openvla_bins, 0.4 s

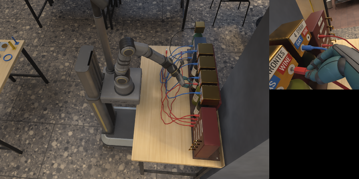R 375 -40 1374, 90 18 40, -7 96 -28, 0, tips 13 33 104, 17 47 106, 4 42 105. Base. Camera 1476, -5 -52 -85

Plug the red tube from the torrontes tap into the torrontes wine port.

134 128 127 128 128 128 0 128 130 127 127 127 127 128 127 127 128 128 128
